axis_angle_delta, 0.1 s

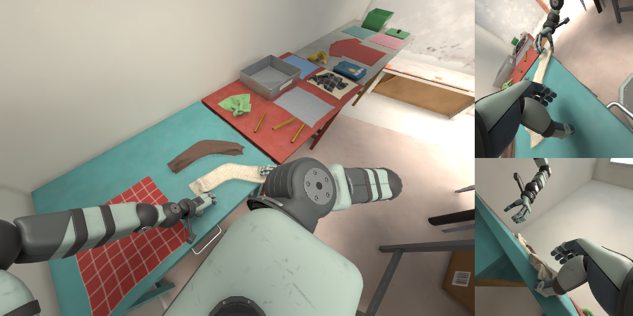R 183 -389 820, 71 40 -57, 49 30 82, 58, tips 13 4 104, 18 74 105, 3 75 105, -10 75 102. L 288 -108 852, 1 1 -100, 10 99 1, 59, tips 13 -4 104, 17 -75 105, 3 -75 105, -10 -75 102. Base. Head -52 58. Camera 94 -57 1491, 33 -42 -85, -79 -62 0

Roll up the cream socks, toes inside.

right position: 0.0 0.0 0.1; gripper: 5.8; thumb: 0.0 0.1 0.0; index: 0.0 0.0 0.0; middle: 0.0 0.0 0.0; ring: 0.0 0.0 0.0
left position: 0.0 0.0 0.0; gripper: 5.9; thumb: 0.0 0.0 0.0; middle: 0.0 0.0 0.0; ring: 0.0 0.0 0.0
base: 0.0 0.0 0.0
